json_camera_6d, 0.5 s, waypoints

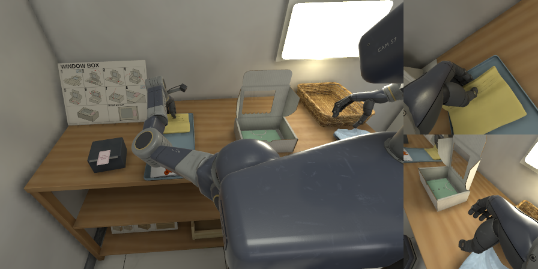R 546 -58 758, -29 82 50, -62 -56 55, 60, tips 15 9 125, 21 84 125, 5 84 126, -13 85 122, -28 87 109. L -140 -88 985, 15 81 57, 7 56 -82, 9, tips 21 -47 121, 21 -71 127, 4 -71 125, -12 -75 121, -28 -73 110. Base. Camera 1400, -2 -76 -65
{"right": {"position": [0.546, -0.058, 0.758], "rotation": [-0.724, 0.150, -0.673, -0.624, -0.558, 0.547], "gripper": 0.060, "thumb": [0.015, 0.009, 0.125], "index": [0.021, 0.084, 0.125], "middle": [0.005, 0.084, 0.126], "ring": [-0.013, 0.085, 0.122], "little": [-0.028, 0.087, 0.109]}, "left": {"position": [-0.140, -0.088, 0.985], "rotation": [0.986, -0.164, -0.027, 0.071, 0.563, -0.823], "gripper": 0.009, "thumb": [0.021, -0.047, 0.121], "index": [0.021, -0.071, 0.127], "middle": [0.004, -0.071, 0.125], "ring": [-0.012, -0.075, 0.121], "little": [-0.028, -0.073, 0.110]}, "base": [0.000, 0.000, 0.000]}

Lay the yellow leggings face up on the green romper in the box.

{"right": {"position": [0.546, -0.058, 0.757], "rotation": [-0.724, 0.149, -0.674, -0.624, -0.559, 0.546], "gripper": 0.061, "thumb": [0.015, 0.009, 0.124], "index": [0.021, 0.084, 0.125], "middle": [0.004, 0.084, 0.126], "ring": [-0.013, 0.084, 0.121], "little": [-0.028, 0.087, 0.109]}, "left": {"position": [-0.138, -0.121, 0.918], "rotation": [0.997, -0.064, 0.044, 0.075, 0.645, -0.760], "gripper": 0.000, "thumb": [0.021, -0.070, 0.109], "index": [0.021, -0.057, 0.124], "middle": [0.005, -0.066, 0.126], "ring": [-0.012, -0.074, 0.121], "little": [-0.027, -0.067, 0.109]}, "base": [0.000, 0.000, 0.000]}
